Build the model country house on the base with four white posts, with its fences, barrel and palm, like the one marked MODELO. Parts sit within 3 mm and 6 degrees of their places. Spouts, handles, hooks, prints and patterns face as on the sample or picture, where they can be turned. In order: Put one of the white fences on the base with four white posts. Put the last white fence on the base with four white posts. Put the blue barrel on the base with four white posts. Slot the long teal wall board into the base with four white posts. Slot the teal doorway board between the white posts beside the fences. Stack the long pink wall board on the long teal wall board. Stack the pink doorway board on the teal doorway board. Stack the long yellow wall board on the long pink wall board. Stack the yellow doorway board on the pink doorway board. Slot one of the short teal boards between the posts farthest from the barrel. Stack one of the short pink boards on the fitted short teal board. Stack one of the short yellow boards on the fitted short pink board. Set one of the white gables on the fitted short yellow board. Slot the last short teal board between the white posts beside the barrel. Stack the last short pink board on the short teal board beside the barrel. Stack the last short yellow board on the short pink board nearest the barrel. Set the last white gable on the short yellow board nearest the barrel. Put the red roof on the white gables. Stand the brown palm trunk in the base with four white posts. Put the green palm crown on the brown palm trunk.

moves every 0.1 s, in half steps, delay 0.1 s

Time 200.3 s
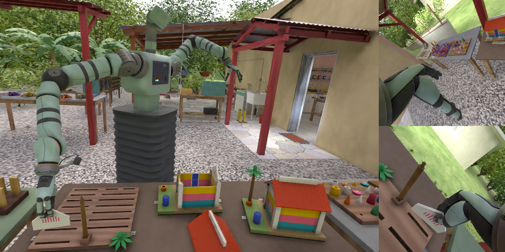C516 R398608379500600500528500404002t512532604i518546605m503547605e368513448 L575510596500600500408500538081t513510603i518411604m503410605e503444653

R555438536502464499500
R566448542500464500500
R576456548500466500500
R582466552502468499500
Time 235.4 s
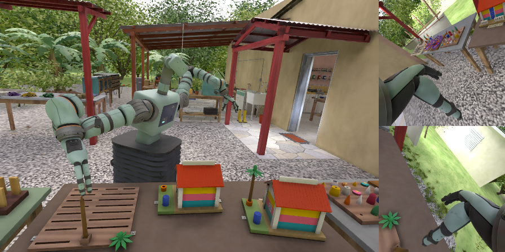C516 R430573367503600505551503414081t512490603i520589604m505590605e385565439 L576563596500600500408500538081t513510603i518411604m503410605e502501655

R450476497492510506500e483484515
R464480499494506505500e487488510
R480490500
hold
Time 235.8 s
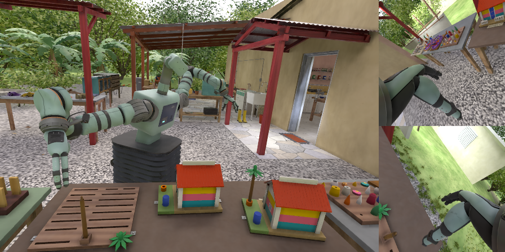C516 R419568366500600500546500411081t512490603i520589604m505590605e381562442 L576563596500600500408500538081t513510603i518411604m503410605e502501655

R498496501
hold
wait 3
R500498504
hold
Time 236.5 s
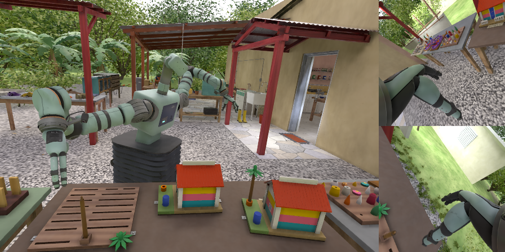C516 R419568366500600500546500411081t512490603i520589604m505590605e381562442 L576563596500600500408500538081t513510603i518411604m503410605e502501655

hold
hold
hold
hold
hold
hold
hold
hold
R499496503
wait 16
R499494503t500502501i500499501m500499500
R500488513t500511501i500490501m500494500
R501484526t500517501i500484501m500488500
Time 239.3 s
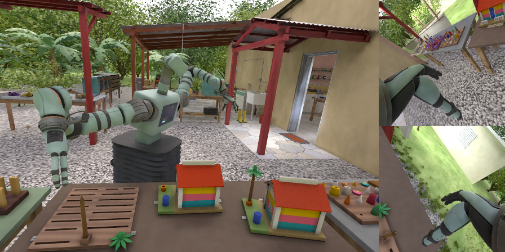C516 R419568367500600500546500411081t512492604i520586605m505588605e380561443 L576563596500600500408500538081t513510603i518411604m503410605e502501655

R504498540m500488500
R505518553t500512500i500489500m500488500
R505544553t500512500i500488500m500488500
R504566542t500512500i500488500m500488500
